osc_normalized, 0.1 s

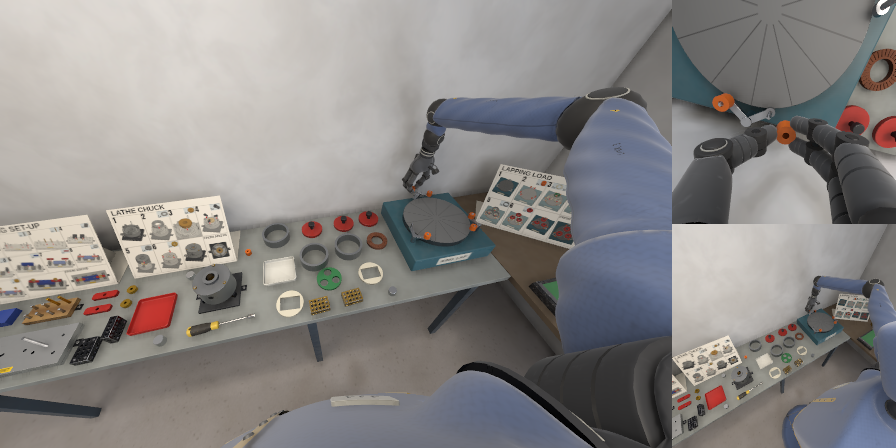R 917 -573 189, 9 2 -100, -22 98 0, 14, tips 0 -20 176, 15 17 178, -15 17 178. Base. Head -12 46. Camera 137 -26 849, 68 -14 -72, -21 -98 0

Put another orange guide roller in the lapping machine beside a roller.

[-0.003, -0.058, -0.020, 0.000, 0.009, -0.008, 1.00, 0.000, 0.000, 0.000, 0.000, 0.000, 0.000, 0.000, 0.000, 0.000, 0.000, 0.000, 0.000, 0.000, 0.000]
